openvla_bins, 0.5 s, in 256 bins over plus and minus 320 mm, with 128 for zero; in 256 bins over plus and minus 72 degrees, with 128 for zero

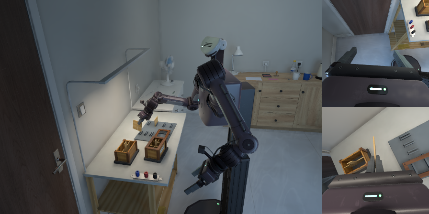R -162 121 1781, -49 68 54, 60 -18 78, 3. L 126 308 956, -62 62 48, 35 -32 88, 110. Base. Camera 1055, -4 -91 -41

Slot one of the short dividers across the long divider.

102 147 100 122 95 116 0 128 128 128 128 128 128 255 128 128 128
